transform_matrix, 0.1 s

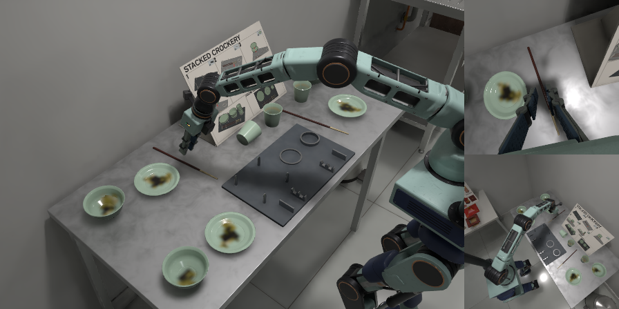R 684 403 81, 35 13 -93, 16 -98 -8, 20. Base. Camera -219 977 1041, 56 -47 -69, -66 -75 -2
matrix: 0.923 0.163 0.350 0.684 0.124 -0.984 0.132 0.403 0.365 -0.078 -0.928 0.081; gripper: 0.020
base: 0.000 0.000 0.000

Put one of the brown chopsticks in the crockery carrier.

matrix: 0.878 0.243 0.412 0.699 0.217 -0.970 0.110 0.411 0.426 -0.007 -0.905 0.055
